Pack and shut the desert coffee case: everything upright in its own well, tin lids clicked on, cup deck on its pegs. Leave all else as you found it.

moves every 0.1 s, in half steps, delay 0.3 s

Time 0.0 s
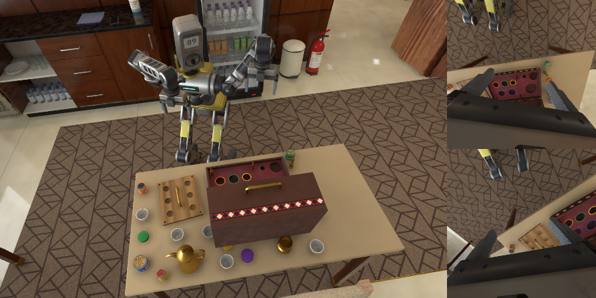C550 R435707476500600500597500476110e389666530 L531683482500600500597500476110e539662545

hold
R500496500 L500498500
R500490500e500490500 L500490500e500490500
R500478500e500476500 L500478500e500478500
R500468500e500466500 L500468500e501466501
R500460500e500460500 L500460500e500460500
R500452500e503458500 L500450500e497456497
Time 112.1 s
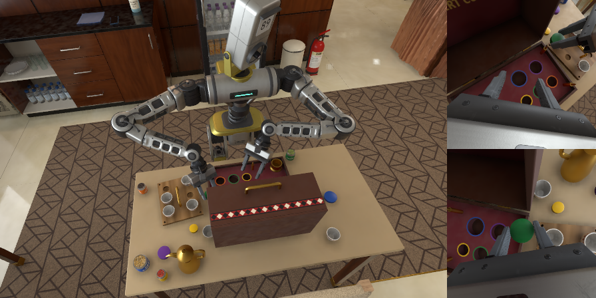C550 R477746392527588461419499442047e395674426 L521732406467581452418500557063e611688432

R592496559500466500500e571510438 L600470477504474499500
R590500560500466500500e582506438 L601470476503474497500
R592500562500464500500 L601470476503474497500
R590502563500464500500 L601472476504476499500
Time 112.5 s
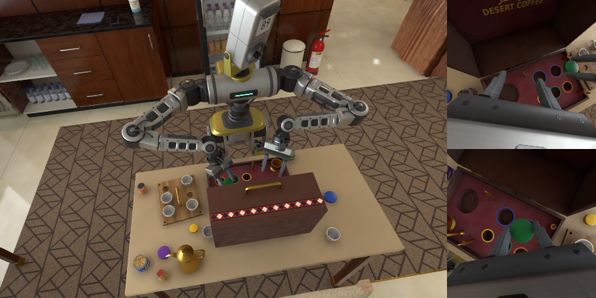C550 R497745405536588470437500423047e409675412 L543725401478583448408499539063e625681446

R589504565501464499500e594516460 L600470474504478499500
R588506563501466499500e600510466 L600470471504478499500
R586506564500466500500e604510473 L600472471504478499500
R587506566500464500500e605514483 L600472471504478499500
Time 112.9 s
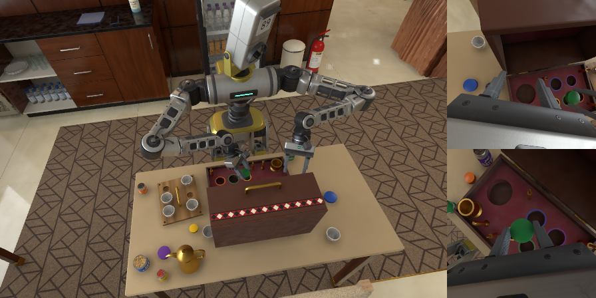C550 R517745418543588481460500409047e430678401 L565719396488584448402500521063e633675461

R587506566501464499500e603512493 L597474471504480499500
R586506564501466499500e602508500 L593480473504480499500
R586506564499466499500e599508505 L584490475504482499500
R586508564499464499500e599506514 L570502481503486500500
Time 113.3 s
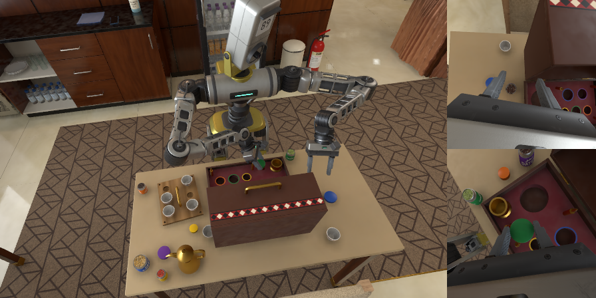C550 R534747431546589491482500402047e447680398 L584713391496586449400500507063e636673469

R583508564500464500500e593504519 L550510486503490500500
R580506561501466499500e588502526 L527516494501494499500
R571508554501472499500 L510514496
R558508544500476500500
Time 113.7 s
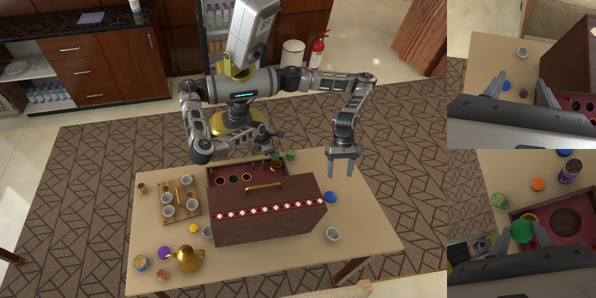C550 R552748445547588503508499400047e469681399 L600712386502587451400499496063e637672473

R542508532500482500500 L500502500
R525508520500490500500
R512506510500494500500
R506504503
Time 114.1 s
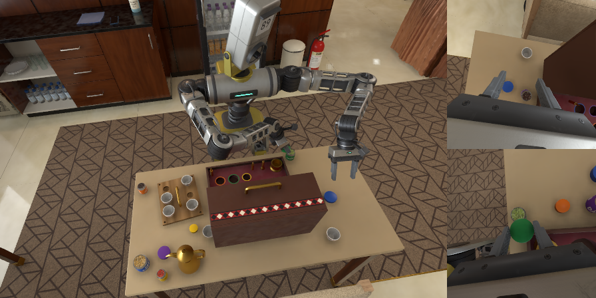C550 R567750457544589514529500404047e488682406 L603714385503587452400500494063e637672474

hold
R500500500
hold
R500500500
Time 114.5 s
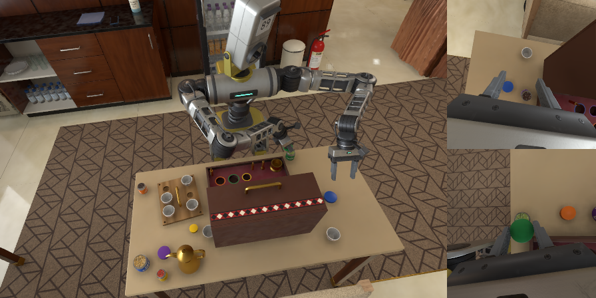C550 R569751458544589515532500405047e490683407 L603714385503587452400500494063e637672474

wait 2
R507508502
R515520505e507528510
R522532509e508550517
R527538511e511558523
R522538509e505556523
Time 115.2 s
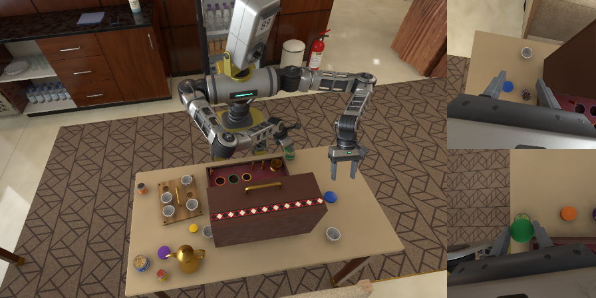C550 R570753459544589515532500405047e491684408 L603714385503587452400500494063e637672474

R511534503e495552518
R504528502e490542512
R500524500e488532508
R500522500
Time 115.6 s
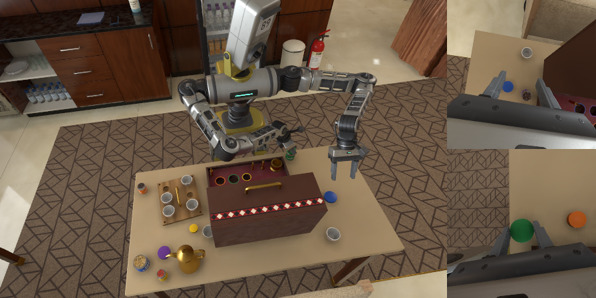C550 R575761461544589515532500405047e492698413 L603714385503587452400500494063e637672474

R500518500
R499518499500500500500
hold
R499508499
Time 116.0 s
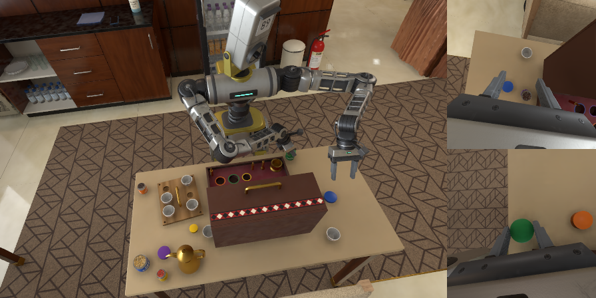C550 R575764461545588515532500405047e491702414 L602714385503587452400500494063e637672474

R499502499
hold
R500500500
hold
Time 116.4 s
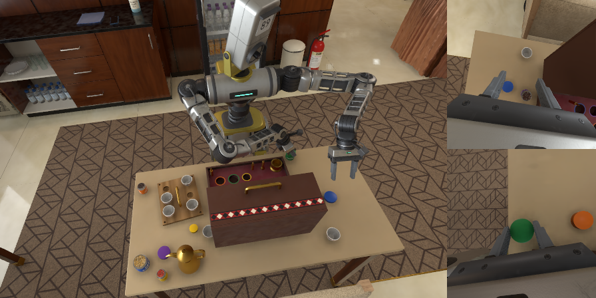C550 R575764461545588515532500405047e491702414 L603715385503587452400500494063e637673474

hold
R499488499
R499470499
R492444497500498500500
R482426492500496500500
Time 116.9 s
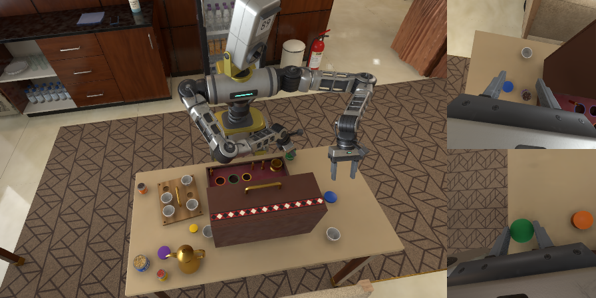C550 R575764461545588515532500405047e491702414 L603714385503587452400500494063e637673474

R461420482500492500500
R440424474500486500500
R423440466500482500500
R413456461501480501500
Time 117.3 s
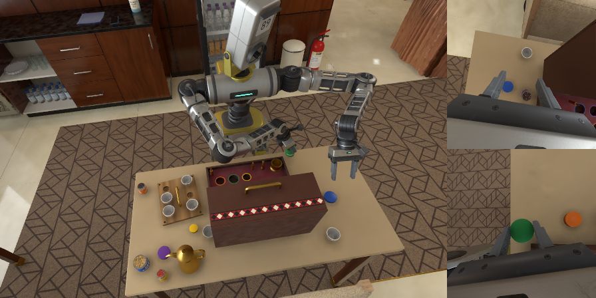C550 R572752459544588516534500406047e487694409 L603714385503587452400500494063e637672474

R406468459501480501500
R403474459500480500500
R402480458500480500500
R402484458501480501500e386470493
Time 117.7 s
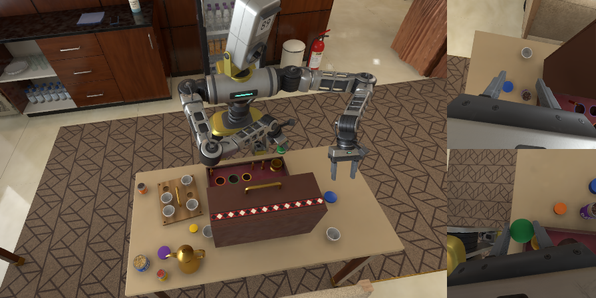C550 R555739451542588521546500411047e469687400 L603714385503587452400500494063e637672474

R402488458501482501500
R401496459500484500500
R401508456500488500500
R405522455
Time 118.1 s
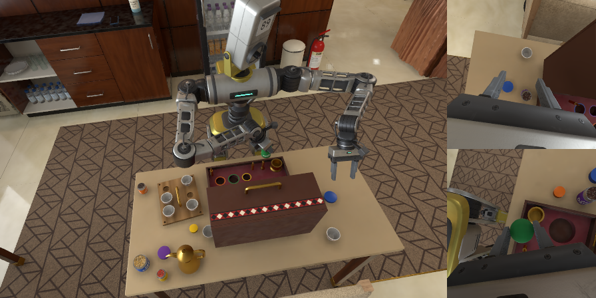C550 R534735442539588527558500419047e444681398 L603714385503587452400500494063e637672474

R412536457
R422544458
R436542464
R450536470500502503500
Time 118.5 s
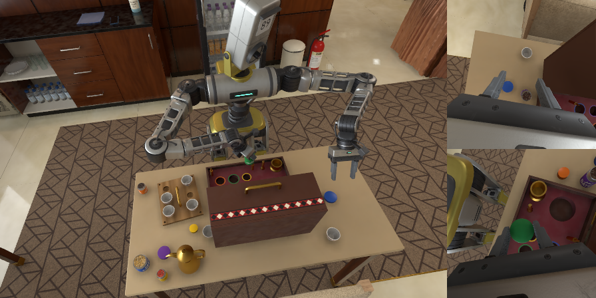C550 R514737433537588530563499423047e420681406 L603714385503587452400500494063e637672474

R465526481
R480516488500502500500
R492508494
hold
